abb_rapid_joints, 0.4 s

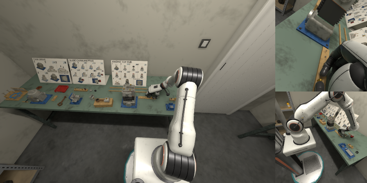R joints 11 51 89 33 66 -147, 637 41 810, 0 6 -100, 12 99 6, 4, tips 25 48 154, 25 86 157, 9 62 104, -14 57 93, -31 55 84. Torso joints 571. Base. Head 3 49. Camera 20 160 1634, 65 3 -76, 5 -100 0
MoveAbsJ [10.7,51.0,89.2,32.7,66.4,-147.4], vmax, fine, tool0;
g_MoveTo 4.5;
Set_thumb [24.7,47.9,154.4];
Set_index [25.2,85.8,156.5];
Set_middle [8.9,61.5,104.4];
Set_ring [-14.0,57.0,93.2];
Set_little [-30.5,55.5,84.2];
Set_torso [570.9];
Set_base [0.0,0.0,0.0];
Set_head [3.0,49.4];

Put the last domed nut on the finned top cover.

MoveAbsJ [10.7,51.3,89.2,33.1,66.1,-147.7], vmax, fine, tool0;
g_MoveTo 1.4;
Set_thumb [24.7,52.5,154.9];
Set_index [26.4,81.2,156.9];
Set_middle [8.3,61.8,105.2];
Set_ring [-13.7,57.0,93.5];
Set_little [-29.8,55.6,84.2];
Set_base [-0.1,-0.1,0.0];
